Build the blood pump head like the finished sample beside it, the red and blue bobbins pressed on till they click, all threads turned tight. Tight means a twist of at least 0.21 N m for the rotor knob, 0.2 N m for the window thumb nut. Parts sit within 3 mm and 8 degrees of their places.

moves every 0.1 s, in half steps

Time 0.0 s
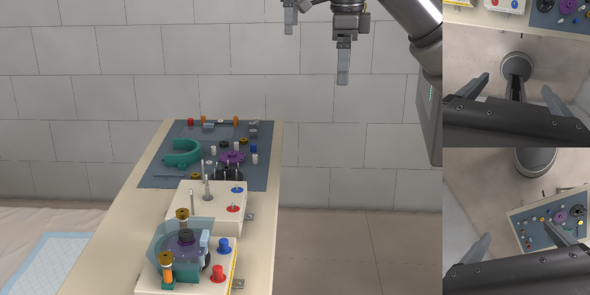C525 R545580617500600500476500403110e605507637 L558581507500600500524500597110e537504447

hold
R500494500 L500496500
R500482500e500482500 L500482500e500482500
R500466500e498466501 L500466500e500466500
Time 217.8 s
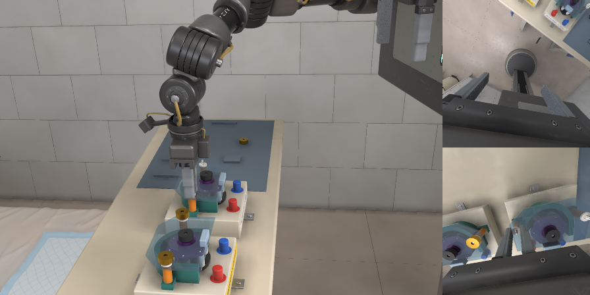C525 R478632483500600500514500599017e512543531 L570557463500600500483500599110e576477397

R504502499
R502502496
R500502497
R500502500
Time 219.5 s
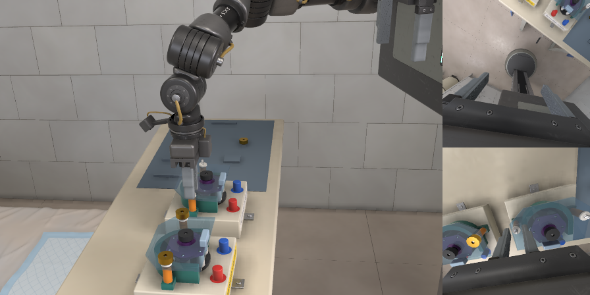C525 R478630483499600500514500599025e512543531 L570557463500600500483500599110e576477397

R499464534500490500500
R500476564502482499500
R496488592502476499500
R496496608500472500500e474474609
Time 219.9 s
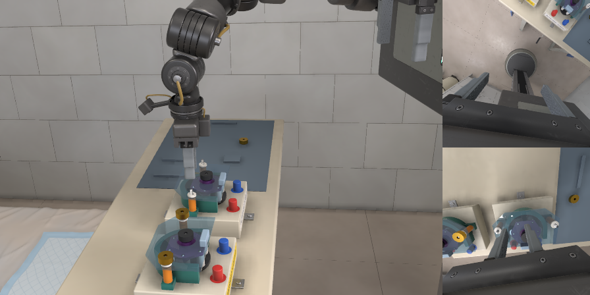C525 R478626497499600500500500600035e508537544 L570557463500600500483500599110e576477397

R498502614500470500500e481474615
R498504611500468500500
R498512606500466500500
R497526602502466499500
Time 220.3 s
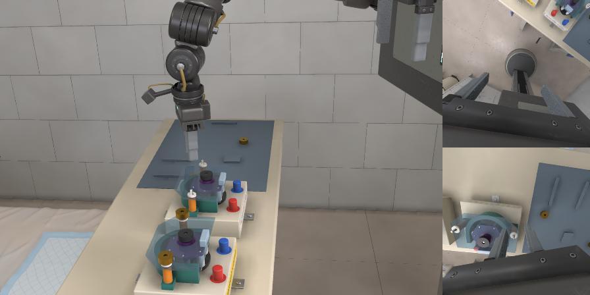C525 R477628520499600500476500597035e505533567 L570557463500600500483500599110e576477397

R498546594502468499500
R497560584500470500500
R499562570499474498500
R498554555500480500500
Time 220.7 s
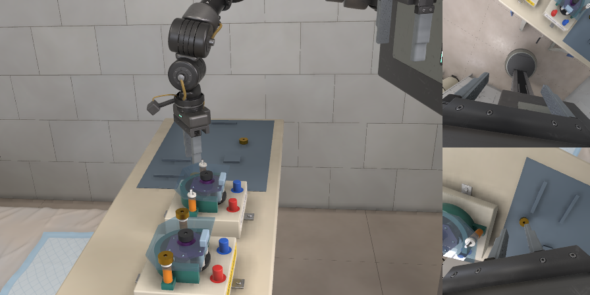C525 R476640537500600500456500590035e505538581 L570557463500600500483500599110e576477397

R500538536500486500500
R502524522500490500500
R500510510
hold
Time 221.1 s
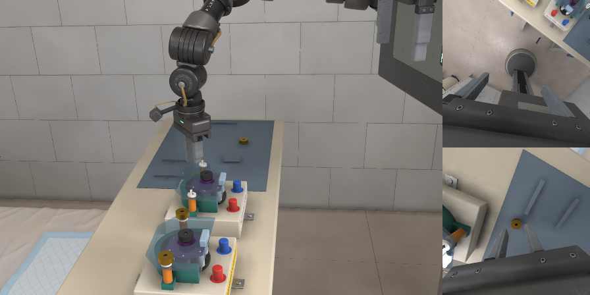C525 R476644541500600500451500587035e505541585 L570557463500600500483500599110e576477397

hold
R500500500
R500502500
R500512500
R500526500
R500536500
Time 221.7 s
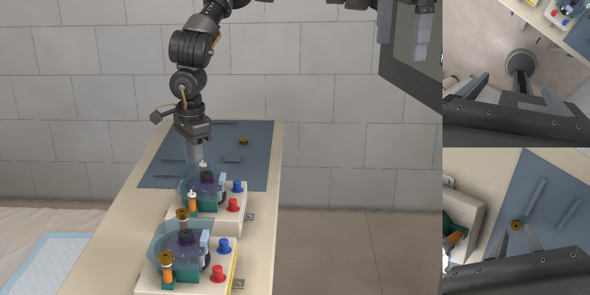C525 R476647541500600500451500587035e505543584 L570557463500600500483500599110e576477397

R500540500
R500534500
R500524500
hold
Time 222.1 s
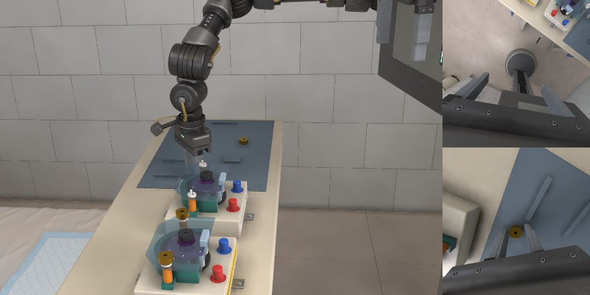C525 R476654541500600500451500587035e504548583 L570557463500600500483500599110e576477397

hold
hold
R500500500500500500465
hold
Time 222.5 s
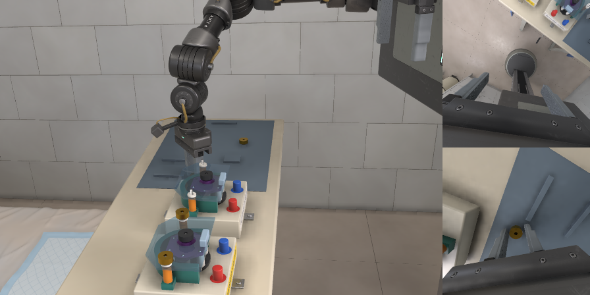C525 R476654541500600500451500587035e504549583 L570557463500600500483500599110e576477397

hold
hold
hold
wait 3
R502482499e500478497
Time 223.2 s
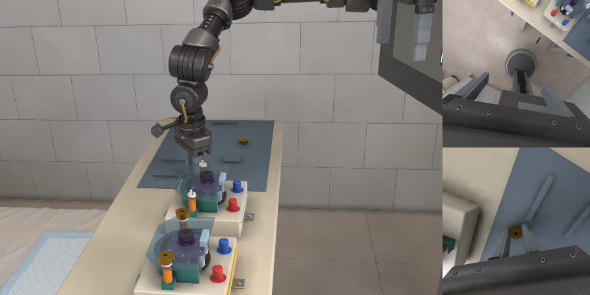C525 R476654541500600500451500587025e504549583 L570557463500600500483500599110e576477397

R502464496500498500500e500464497
R503450488500488500500e502462499
R507448479500476500500
R512450473502468499500
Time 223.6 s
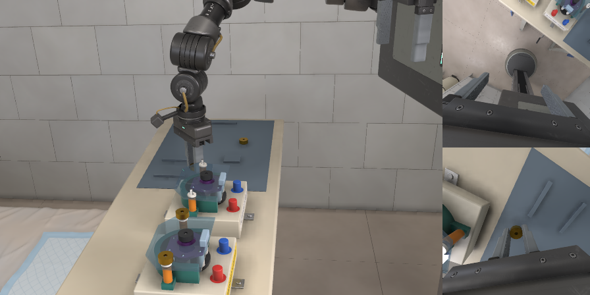C525 R477646539499600500444500583025e505541582 L570557463500600500483500599110e577478397

R512448467502464499500
R511450463500464500500
R512448460500466500500
R513448462500466500500
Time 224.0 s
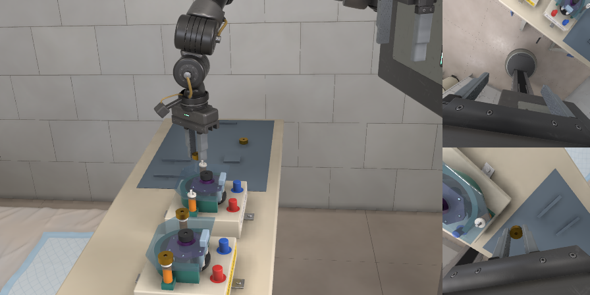C525 R479634531499600500425499566025e505532578 L570557463500600500483500599110e577478397

R513452464500464500500
R510462471500466500500
R508474478500470500500
R509484473500470500500
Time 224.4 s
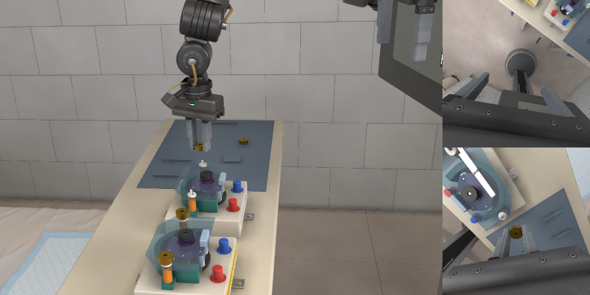C525 R482626525499600500411499545025e506526573 L570557463500600500483500599110e577478397

R510488467500470500500
R511494466500476500500
R510500474500482500500
R506502485
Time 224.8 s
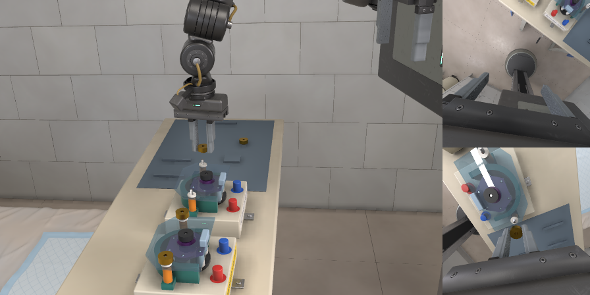C525 R484625518499600500404499528025e507524568 L570557463500600500483500599110e577478397

hold
hold
hold
R497506492
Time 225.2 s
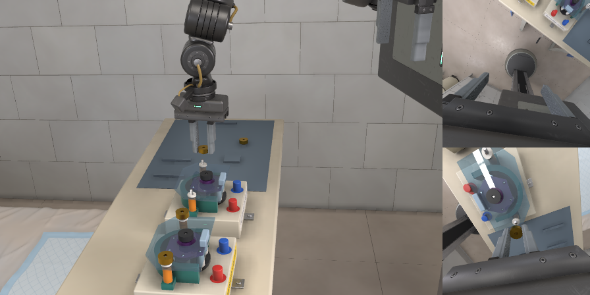C525 R484625518499600500404499527025e507524567 L570557463500600500483500599110e577478397

R494512487500498500500
R494514489
R496508495
R500506500
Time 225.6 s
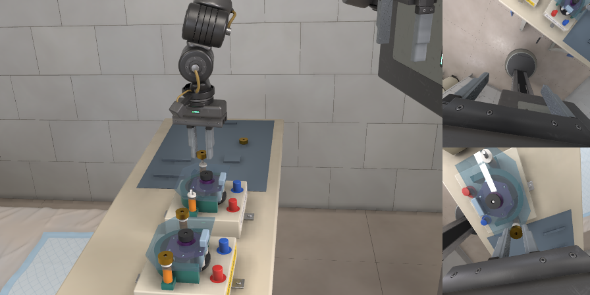C525 R483628516499600500404499526025e506526565 L570557463500600500483500599110e577478397

R501506502
R501506502
R500504500
R500504500
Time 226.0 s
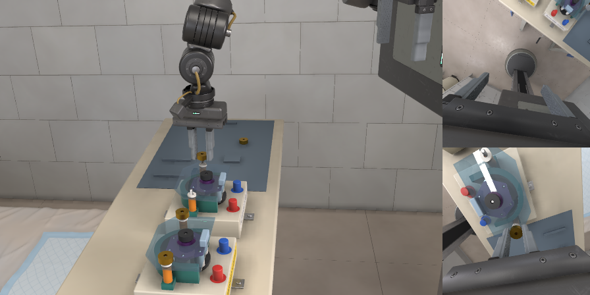C525 R483628516499600500404499526025e506527565 L570557463500600500483500599110e577478397

hold
hold
hold
R500506500
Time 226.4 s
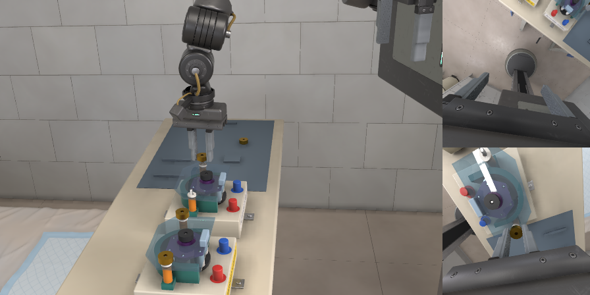C525 R483629516499600500404499526025e506527565 L570557463500600500483500599110e577478397

R500510500500508500500
R500508500500544500500e496512498
R500502500500582500500e495514504
R500502500500602500500
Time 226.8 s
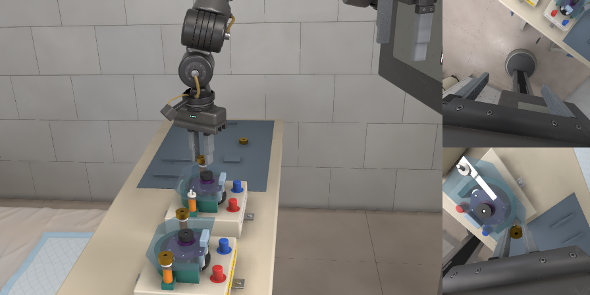C525 R483630516499600500421499562025e505530565 L570557463500600500483500598110e576477397

R500502500500608500500
R500502500500606500500
R500502500500606500500
R500502500498608501500
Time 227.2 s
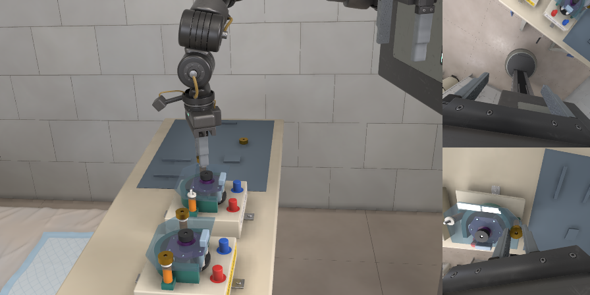C525 R483630516500600500487499599025e504535567 L570557463500600500483500599110e576477397

R500502500498608501500e497522510
R500502500500606500500e500506503
R500502500500606500500e500500500
R500502500498606501500
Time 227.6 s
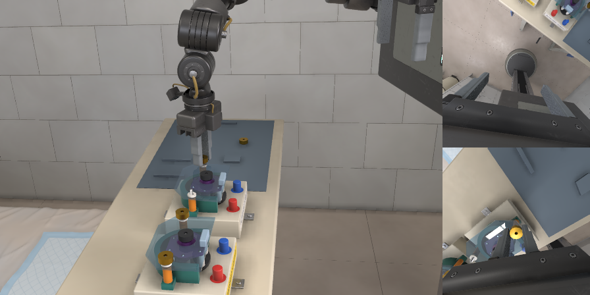C525 R483630516499600501560500580025e504537568 L570557463500600500483500599110e576477397

R500502500498606501500e500502503
R500502500498608501500e500498500
R500502500500608500500e500496500
R500502500498608501500e500504503
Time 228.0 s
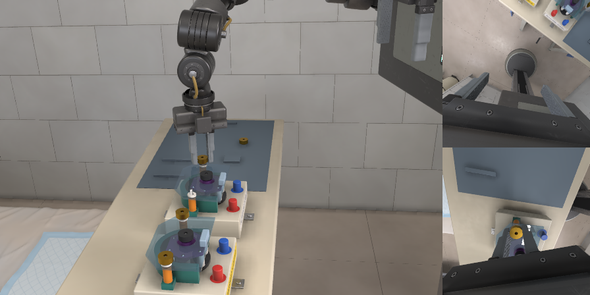C525 R483630516500600501599500515025e504538568 L570557463500600500483500599110e576477397

R500502500498606501500e501496504
R500502500498608501500
R500502500500606500500e500500503
R500502500500606500500e500498503
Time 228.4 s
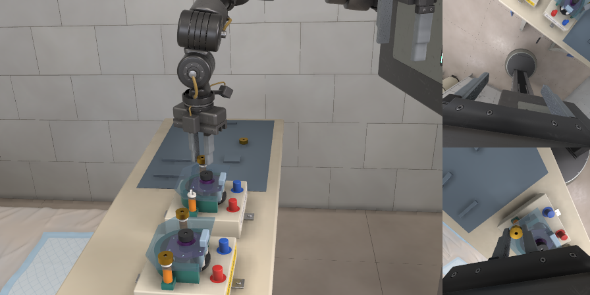C525 R483630516500600500581501441025e504538568 L570557463500600500483500599110e576477397

R500502500498606501500
R500502500498608501500e499510506
R500502500500602500510e500500500
R500502500500564500506
